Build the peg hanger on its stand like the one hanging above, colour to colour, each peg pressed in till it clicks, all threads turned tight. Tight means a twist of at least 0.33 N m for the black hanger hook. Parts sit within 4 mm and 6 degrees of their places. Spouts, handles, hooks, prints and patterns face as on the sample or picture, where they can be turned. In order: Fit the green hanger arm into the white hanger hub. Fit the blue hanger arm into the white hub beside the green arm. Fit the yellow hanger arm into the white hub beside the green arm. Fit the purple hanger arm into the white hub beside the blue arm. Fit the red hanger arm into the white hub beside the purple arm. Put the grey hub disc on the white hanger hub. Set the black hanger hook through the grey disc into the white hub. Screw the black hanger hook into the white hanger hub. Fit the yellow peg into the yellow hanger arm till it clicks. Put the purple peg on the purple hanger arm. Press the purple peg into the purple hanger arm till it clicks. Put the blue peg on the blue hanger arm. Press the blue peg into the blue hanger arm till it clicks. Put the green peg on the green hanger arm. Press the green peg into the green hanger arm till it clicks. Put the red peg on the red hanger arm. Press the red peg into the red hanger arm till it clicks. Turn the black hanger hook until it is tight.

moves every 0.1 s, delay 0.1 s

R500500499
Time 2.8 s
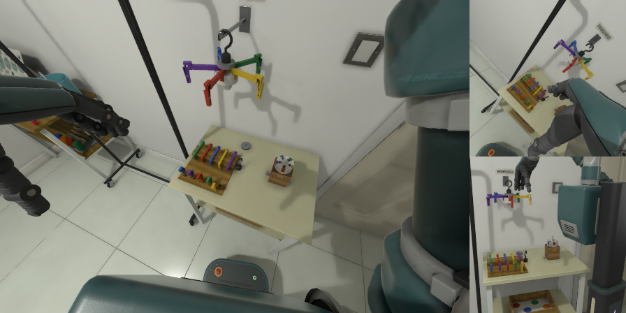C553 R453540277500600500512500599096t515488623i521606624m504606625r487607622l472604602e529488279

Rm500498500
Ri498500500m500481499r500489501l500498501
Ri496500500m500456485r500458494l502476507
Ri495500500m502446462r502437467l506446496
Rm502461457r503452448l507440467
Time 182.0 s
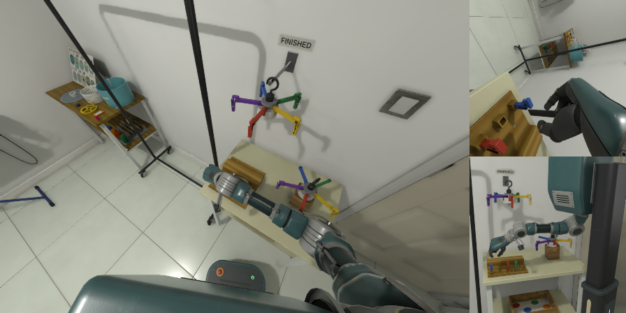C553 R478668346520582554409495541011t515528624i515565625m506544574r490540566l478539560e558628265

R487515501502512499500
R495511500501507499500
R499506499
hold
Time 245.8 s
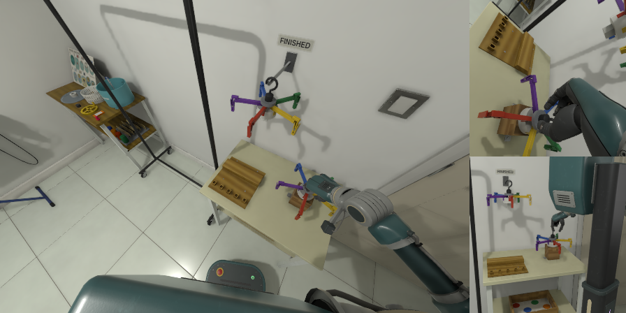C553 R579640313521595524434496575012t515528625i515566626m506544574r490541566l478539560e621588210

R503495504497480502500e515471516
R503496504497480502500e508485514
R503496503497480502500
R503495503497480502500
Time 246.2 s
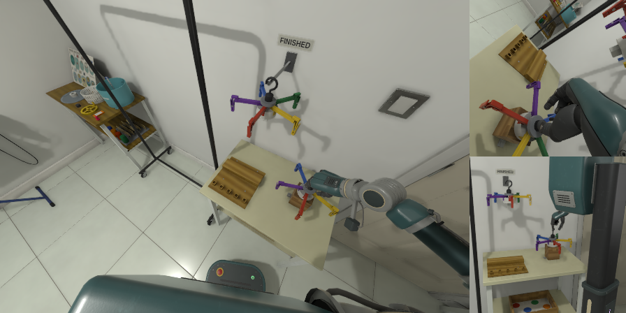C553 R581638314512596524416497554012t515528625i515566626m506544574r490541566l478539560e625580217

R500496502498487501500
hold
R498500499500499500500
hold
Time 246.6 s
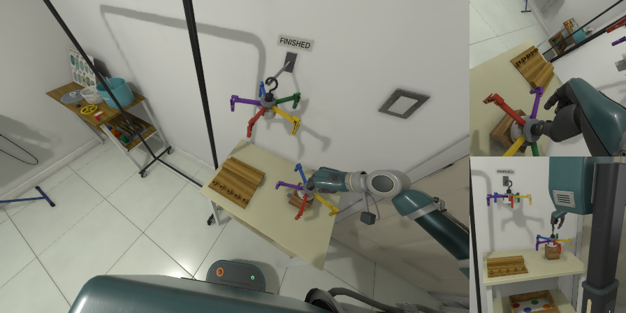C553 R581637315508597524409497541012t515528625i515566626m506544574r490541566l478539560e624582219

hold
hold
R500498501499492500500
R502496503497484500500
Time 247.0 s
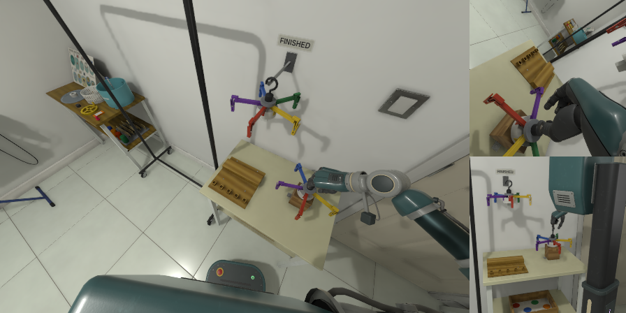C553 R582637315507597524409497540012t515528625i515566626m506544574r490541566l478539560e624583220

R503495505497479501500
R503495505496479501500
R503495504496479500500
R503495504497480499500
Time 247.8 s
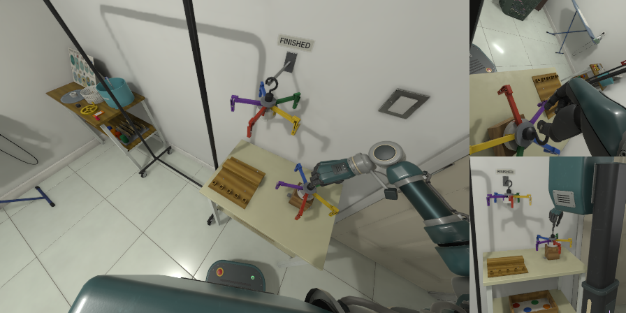C553 R584634319496599516401498484012t515528625i515566626m506544574r490541566l478539560e619592240

R502496505497480499500
R502496505497479498500
R502496505497479498500e495493529
R502496505497479498500e498485528
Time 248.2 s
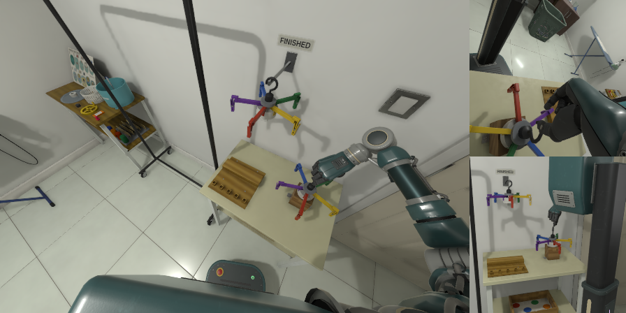C553 R585633321494599510410499457012t515528625i515566626m506544574r490541566l478539560e616593252

R502496505498480497500e499482527
R502497505498480497500e498482525
R501498505498480497500e497482525
R502498505498479498500e496482525
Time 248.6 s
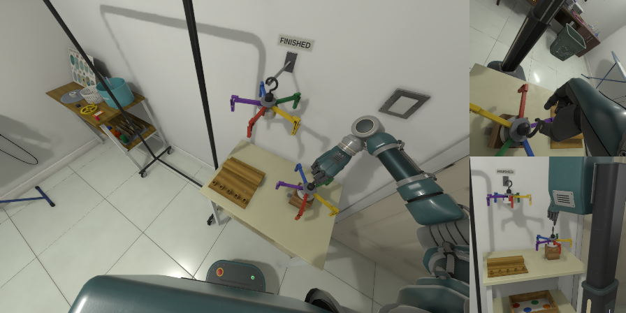C553 R587631323495600505426500433012t515528625i515566626m506544575r490541566l478539560e615585262

R501499505498479498500e495482524
R501500506498480497500e494482522
R500502505498481497500e493484521
R500503504499482497500e493489517
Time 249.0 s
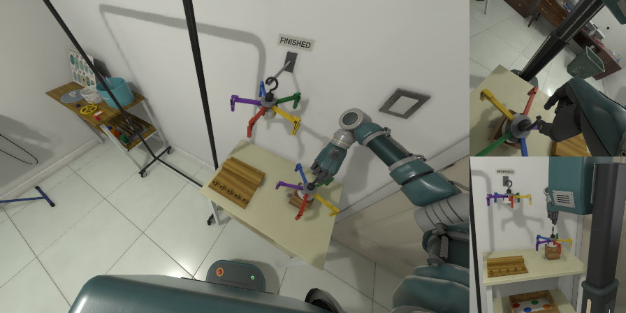C553 R588631325498600501448500415012t515528625i515566626m506544575r490541566l478539560e613578270

R500505502499487498500e494494512
R500506501500493499500e496497508
R499505500500497499500e498498503
hold
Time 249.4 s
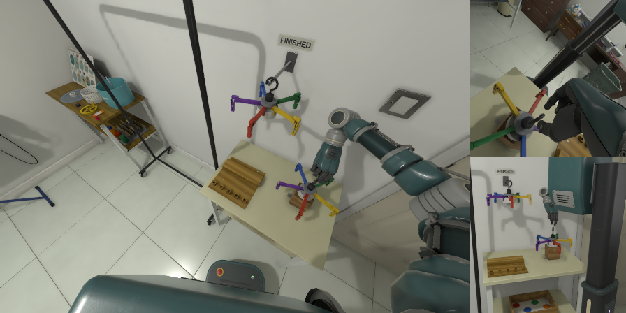C553 R588634326500600500462500408012t515528625i515566626m506544575r490541566l478539560e612576273

hold
hold
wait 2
R498499498
hold
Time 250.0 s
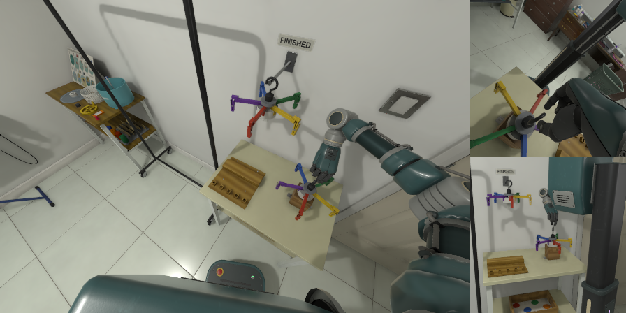C553 R588634327501600500462501407012t515528625i515566626m506544575r490541566l478539560e612576273

hold
hold
R498503499500493501500e498497504
R498508500500487501500e496494508
R498510501500483500500e494492512
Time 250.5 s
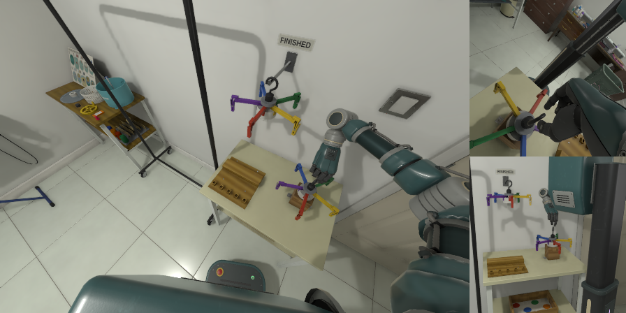C553 R588635326500600500468500405012t515528625i515566626m506544575r490541566l478539560e611575275

R498511501500484500500e495491509
R498513499500490500500e496494507
R499514498500496500500e497496505
R499509499e497498505
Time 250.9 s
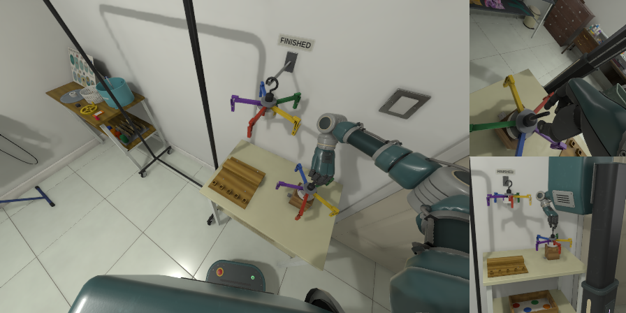C553 R588640327500600500485500401012t515528625i515566626m506544575r490541566l478539560e610572278

R499503499
hold
hold
hold
R499499499500523500500t500502500i500497499
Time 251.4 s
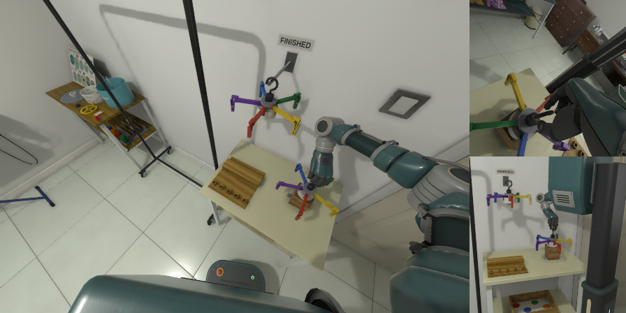C553 R588642327500600500485500401012t515528625i515566626m506544575r490541566l478539560e609572278

R498500499500546499500i500498500
R500500499501558499500e517503475
R499500499501559500500i500499500
R498499499501560500500
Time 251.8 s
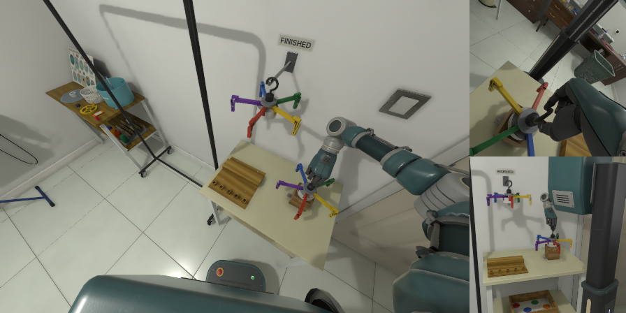C553 R588642327501600500432501426010t514529625i515564626m506544575r490541566l478539560e615573269

R498499499500557500500
R498498499501542500500t502501500e517494468
R498499500501526500500
R498499500501517500500t506502500i499499499
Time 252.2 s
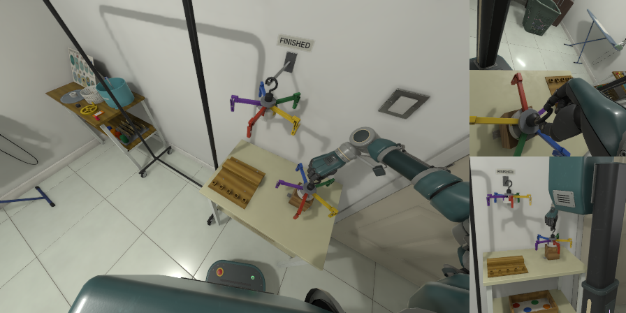C553 R587642327500600500401500485011t511528625i516564626m506544575r490541566l478539560e622571257

R498499500500515500500t507503499
R499499500501515500500t508503499
R499499500501515500500t509504499
R499498499501515500500t508504500
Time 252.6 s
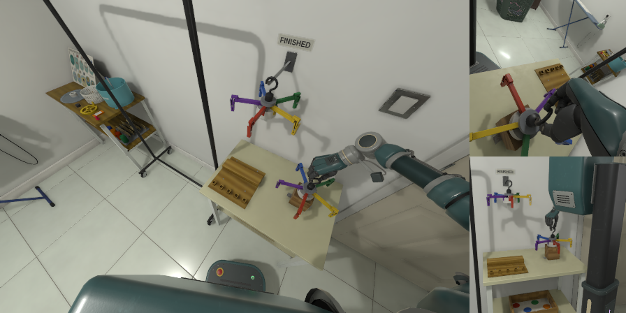C553 R587642327500600500400500505011t510528624i516564625m506544575r490541566l478539560e624571252

R499498500500515500500t507508499i500494499m500500498r500500499l501500499
R499498500500512500500t508514497i501489497m500500497r500500497l501500497
R499499500501509500500t509518496i501485495m500500497
R499499500501507500500t509515497i500487496m500500497r500500497l501500497
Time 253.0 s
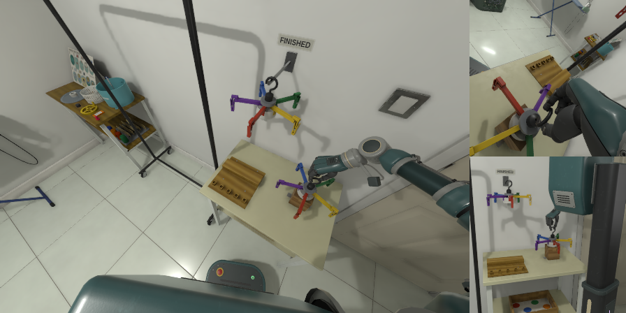C553 R587642327500600499402500521009t506529623i517563625m506544572r490541564l479539558e625570249

R499499500501506499500t509511498i499492497m500500497r500500497l501500497
R497499500500505499500t509506499i499500500m500500497
R498498499500506500500t510505500i499502501m500500497r499500497l500500498
R498499500500510500500t510503500i498504501m500500497l500501499
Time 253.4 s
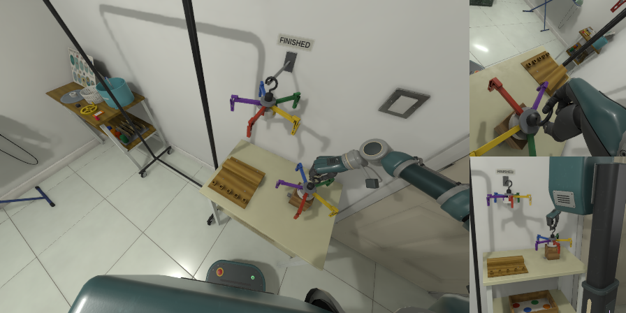C553 R587642327500600500404500528003t504532623i517556623m506544569r491540561l480539555e625569247

R499499499500513500500t511502501i498504501m500500499r500501499
R499499500500515500500i498505501m500500501r500501501l500501501
R499499500500515500500t513502501m500500502r500501502l500500502
R499499500500512500500t513501501m500500503r500500502
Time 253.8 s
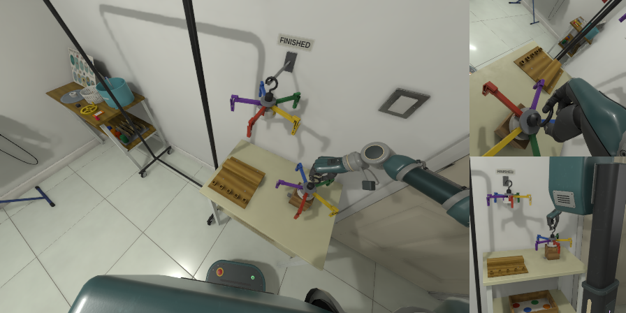C553 R587642327500600500410500543004t502531623i518556624m506544568r490541560l479540555e627568244

R499499500500509500500i498506502m500500503r500500502l500499502
R499499500501507500500
R499499500500507500500t515500502m500500502r500500502
R500499500500507499500l500500501
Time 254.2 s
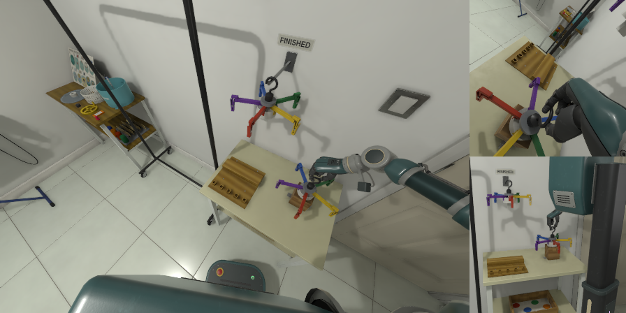C553 R587642327500600501414499552004t500531622i518556624m506544571r490541563l478539557e627567242

R500499500500507499500
R500499500500507500500m500500501
R500499500500507500500l501500501
R500499500500506500500
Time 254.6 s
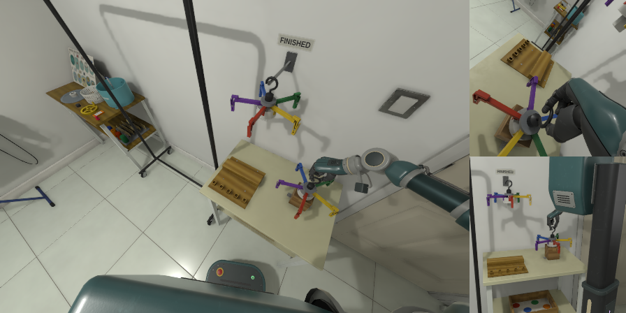C553 R587642327500600500418500557004t499531622i518556624m506544572r490541564l478539558e628567241

R500499500500506500500
R500499500500507500500
R500499501500508499500r500499501
R500499501500511499500e501495497
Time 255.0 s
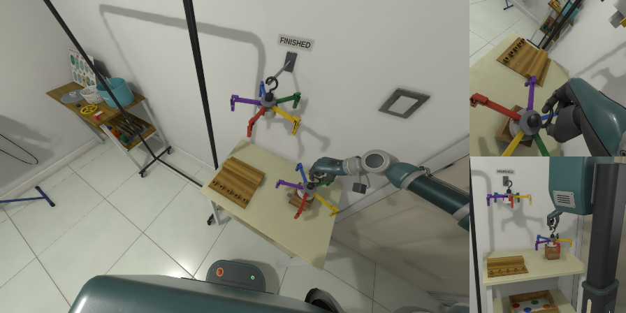C553 R587642327499600500422499562004t498531622i518556624m506544572r490541564l479539558e628566240

R500499500500514499500
R501499500500513500500
R501499501500510500500
R501499501500508500500
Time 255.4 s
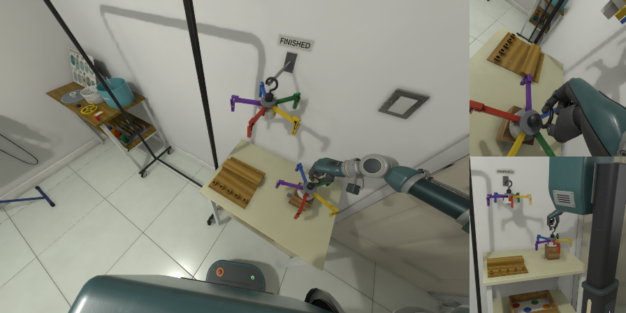C553 R587642327500600500431499572003t496531621i518555624m506544572r490540565l479539558e628565239

R501499501500507499500
R501499500500507499500
R501499501500507500500
R502499501500508500500
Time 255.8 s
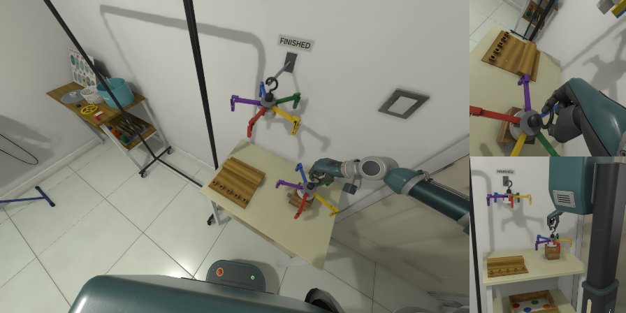C553 R587642327500600500435500576003t495531621i518554624m506544572r490540565l479539558e628565238

R502499500500508499500
R498499499500498500500
hold
hold
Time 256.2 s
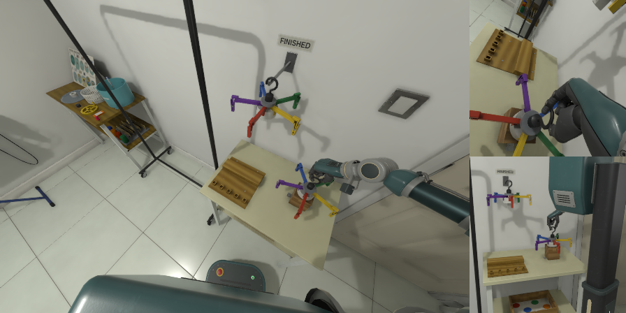C553 R586642327499600501435499576003t494531621i518554623m506544572r490540565l479539558e628565238

hold
hold
R500500500500487499500t517500503i498509502
R500500500500472500500t516497503i497513502m500500501
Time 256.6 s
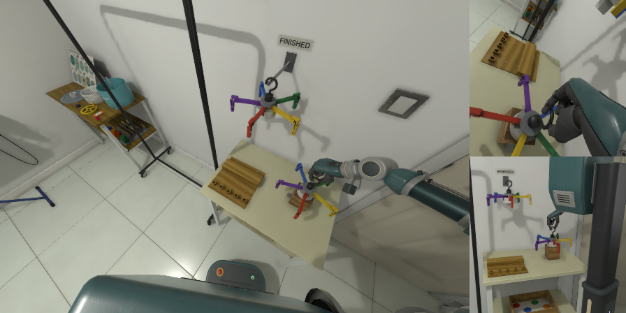C553 R586642327499600501434499575003t495531621i518554623m506544572r490540565l479539558e628565239

R499500500500463501500t515493503i498516502r500500501l500500501
R498499499500461501500t511491502i497516502m500500502
R497499499500460500500t513490502i497517502m500500501
R497500498500462500500t514493501i497514501
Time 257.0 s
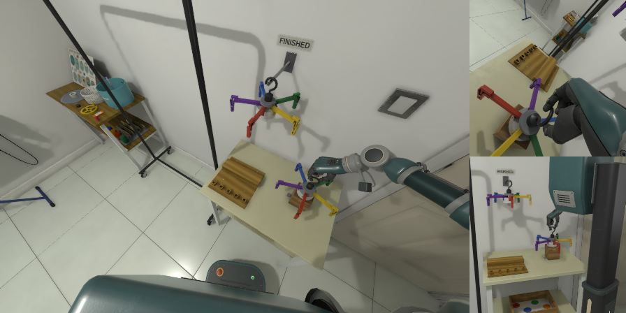C553 R586642327499600501406499533017t507523624i516568625m506544574r490540566l479539559e625570248

R498500498500475500500t508497500i499505500
Rt502500500i500499500
Rt499501500i501497500
Ri501497500
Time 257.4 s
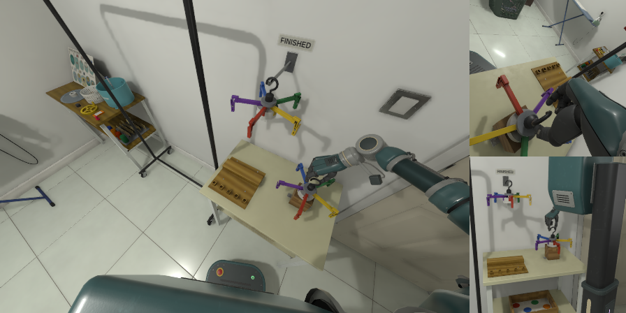C553 R586642327499600501400499504025t516519624i515575626m506544574r490540566l479539559e624572251

Rt499501500
R498491500
R498478500e502491501
R500469498t500495500i500506500e504487497
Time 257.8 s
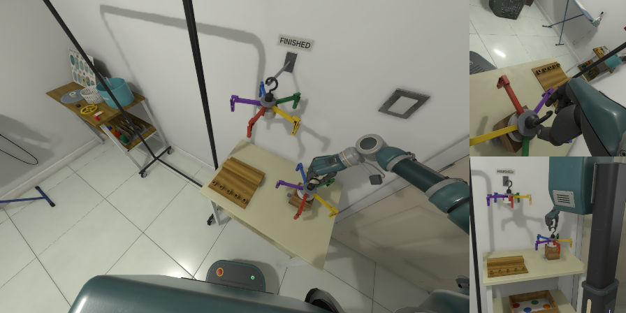C553 R586640327500600501400499505023t515520624i515573626m506544574r490540566l479539559e624570251

R501472495t500491500i500509500e504489495
R505476487e506489486
R512474474t500496500
R517472463
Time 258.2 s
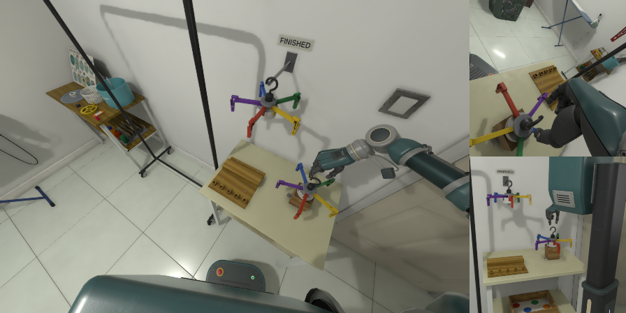C553 R588629324500600501400500505035t515512624i515581626m506544574r490540566l479539559e627565245

R518472460
R514479465
R509487476
R504494487
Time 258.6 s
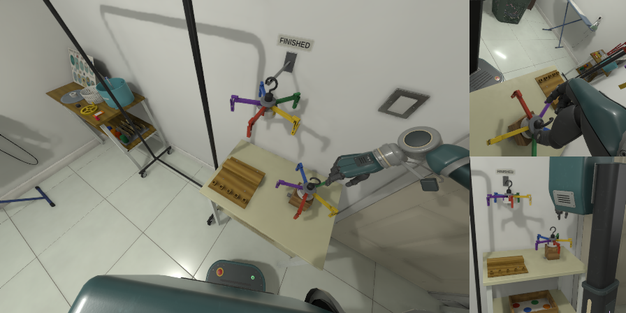C553 R595620310500600502400500505036t515512624i515582626m506544574r490540566l479539559e629559232

hold
R499499498499500500500
hold
hold
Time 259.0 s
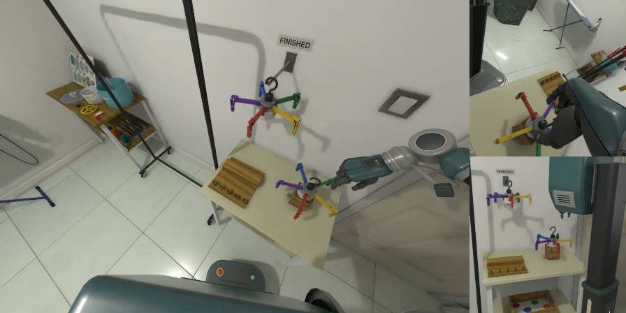C553 R596619308500600500400500505036t515512624i515582626m506544574r490540566l479539559e630558230

hold
hold
hold
hold
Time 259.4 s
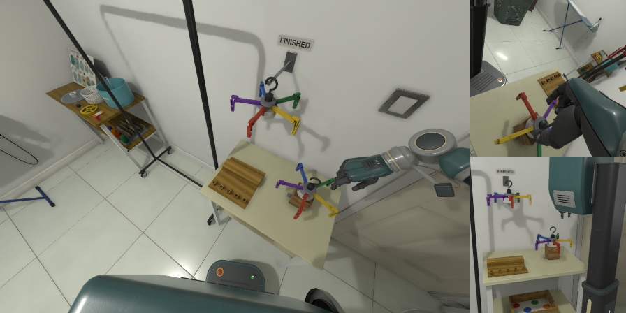C553 R596619307500600500400500505036t515512624i515582626m506544574r490540566l479539559e630558230

hold
hold
hold
hold
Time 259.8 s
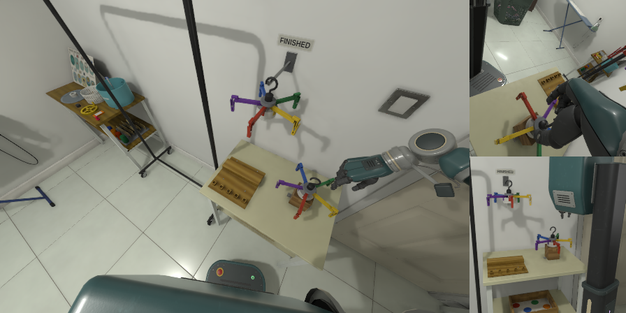C553 R596619308500600500400500505036t515512624i515582626m506544574r490540566l479539559e629558230

done
